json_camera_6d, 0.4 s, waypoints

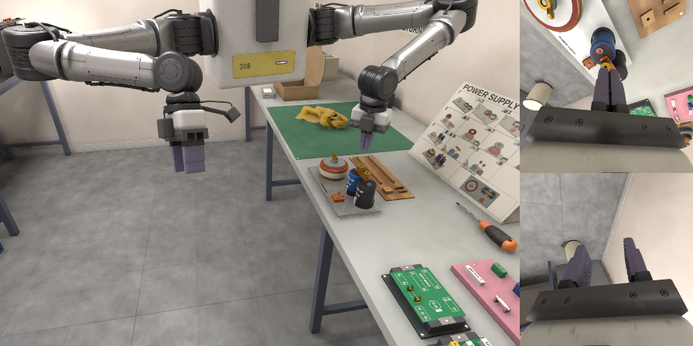R -139 -14 637, 8 99 13, 56 7 -82, 46. L 298 -82 917, 0 86 52, 85 27 -45, 1. Base. Camera 1429, 0 -85 -52
{"right": {"position": [-0.139, -0.014, 0.637], "rotation": [0.822, -0.137, 0.553, 0.564, 0.067, -0.823], "gripper": 0.046}, "left": {"position": [0.298, -0.082, 0.917], "rotation": [0.529, -0.440, 0.726, 0.849, 0.275, -0.452], "gripper": 0.001}, "base": [0.000, 0.000, 0.000]}

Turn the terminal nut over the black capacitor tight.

{"right": {"position": [-0.139, -0.014, 0.638], "rotation": [0.822, -0.136, 0.553, 0.565, 0.068, -0.823], "gripper": 0.046}, "left": {"position": [0.324, -0.167, 0.953], "rotation": [0.529, -0.443, 0.724, 0.848, 0.280, -0.449], "gripper": 0.050}, "base": [0.000, 0.000, 0.000]}
